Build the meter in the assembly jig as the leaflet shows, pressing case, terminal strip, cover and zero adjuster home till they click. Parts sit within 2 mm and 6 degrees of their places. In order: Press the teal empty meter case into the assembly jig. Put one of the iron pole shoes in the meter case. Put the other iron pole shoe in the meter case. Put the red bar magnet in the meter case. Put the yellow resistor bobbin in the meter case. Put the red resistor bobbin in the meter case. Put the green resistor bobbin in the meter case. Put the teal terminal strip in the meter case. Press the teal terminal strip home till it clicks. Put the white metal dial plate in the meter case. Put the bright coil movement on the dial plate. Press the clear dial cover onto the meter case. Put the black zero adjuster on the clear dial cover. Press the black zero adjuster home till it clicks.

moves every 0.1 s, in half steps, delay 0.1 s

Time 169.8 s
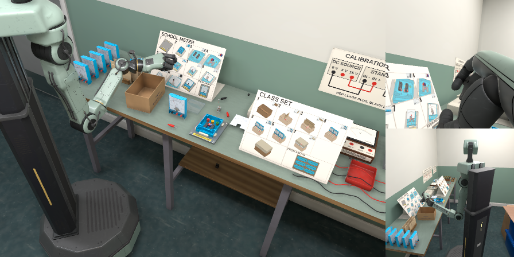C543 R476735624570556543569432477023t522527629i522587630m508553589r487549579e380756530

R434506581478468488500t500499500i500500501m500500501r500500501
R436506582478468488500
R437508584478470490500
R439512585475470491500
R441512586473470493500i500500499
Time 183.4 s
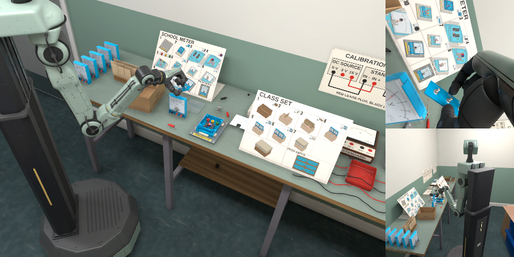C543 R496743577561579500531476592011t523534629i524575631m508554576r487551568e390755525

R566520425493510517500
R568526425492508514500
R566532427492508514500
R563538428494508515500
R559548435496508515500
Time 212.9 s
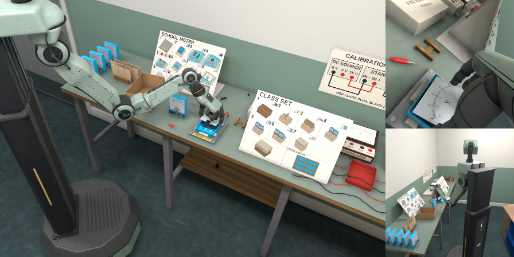C543 R530772558496600503591505460057t520506649i520609650m508554576r487552567e426741538

hold
R502500499
hold
R500500500499502498500
R499502502497500495500
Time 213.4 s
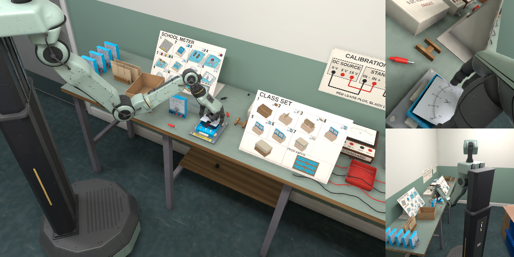C543 R531772558496600504592505461057t520506649i520609650m508554576r487552567e426741537

R498502501495500495500
R498502501495500495500
R499502504497500497500
R501500504496500501500
R503498505
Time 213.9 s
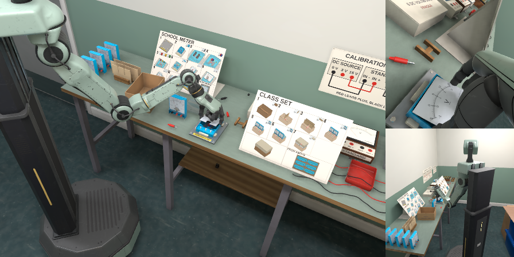C543 R530773558500600500592500460057t520506649i520609650m508554576r487552567e424742538

R502498507498500501500
hold
hold
Rt502512500i500487500
hold
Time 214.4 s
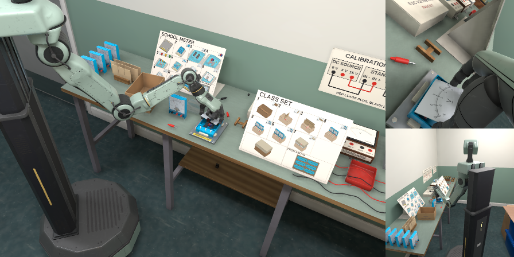C543 R531773559499600498592500460051t520510649i520606650m508554576r487552567e425741539

Rt501508500i500490500
Rt500502500i501497500
Rt499499500i501500500
Rt499499500i501500500
Rt499499500i500500501
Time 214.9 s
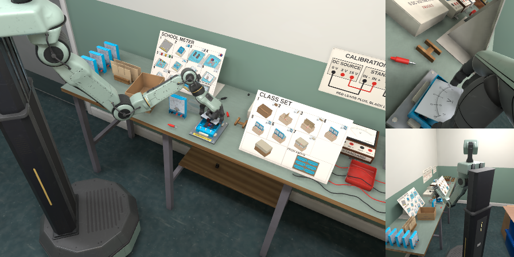C543 R531773559499600499592500460053t520509649i520607650m508554576r487552567e425741539

Rt500499500i500501500
Rt500497500i500502500
Rt500491500i500507500m500499504r500499503
Rt500491500i500506500m500498508r500499506
Ri500503500m500498509r500499506
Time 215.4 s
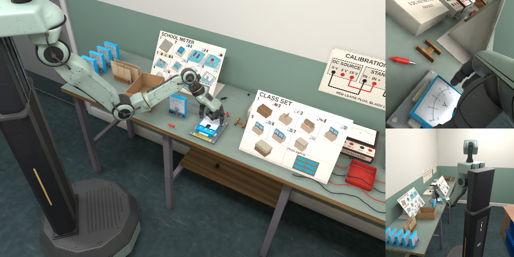C543 R531773559499600499592500460062t520503649i520614651m508554578r487551569e425741539

R500498500t500498500i500499499m500499508r500499507
R500484500m500500505r500499506
R500470500i500499500m500500504r500498505
R500466500
R500470500
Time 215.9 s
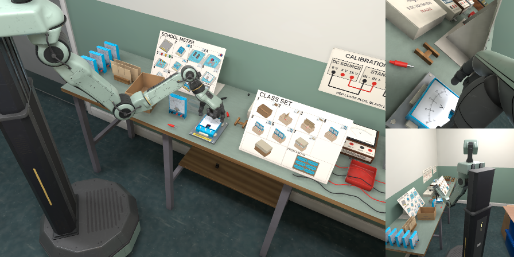C543 R531768559499600499592500460065t520499649i520613650m508552589r487548579e426741539

R500482500
hold
hold
R501494511505500497500t500502500
R506488524512500493500t500506500i500496500
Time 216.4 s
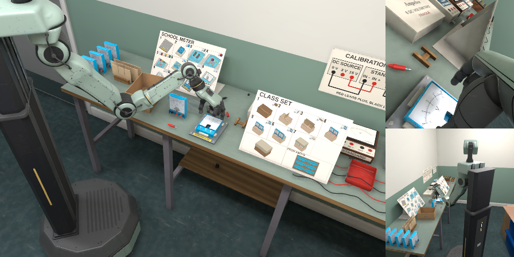C543 R531765560499600499592500460064t520499649i520613650m508552590r487548579e427740540

R511496542522500489500t500509500i500493500
R517508559527498487500t500511500i500490500
R524516563529498485500t500511500i500489500
R527522559530500488500t500511500i500490500
R523524544528500489500t500510500i500490500
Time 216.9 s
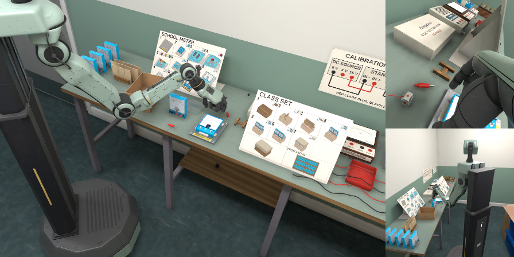C543 R536766575510597521592499461044t520513649i520600650m508552590r487548579e425741540

R518522526523498492500t500510500i500490500
R508514510t500509500i500489500
R501504502505500497500t499509500i500489500
Rt499509500i500494500
Rt500502500i501494500
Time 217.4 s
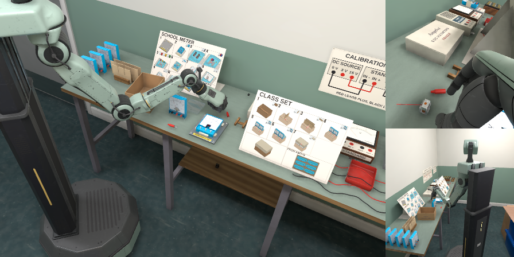C543 R539770580514593534592500462021t519527649i520584650m508552589r487548579e424742539

Rt500503500i500496500
R501502502i500495499
R506508516t500501500i500499500
R512514532501498498500t500501500i500499500
R516522542t500501500i500501500
